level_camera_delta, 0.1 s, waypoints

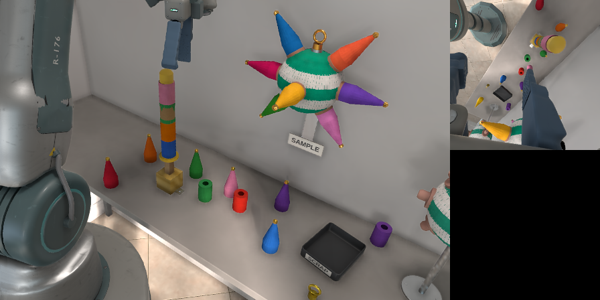R -83 308 840, 1 100 0, 22 -1 98, 90. Base. Camera 799, 4 57 82, 100 -7 0

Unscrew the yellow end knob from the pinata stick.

R480500540501560500464 B500499500
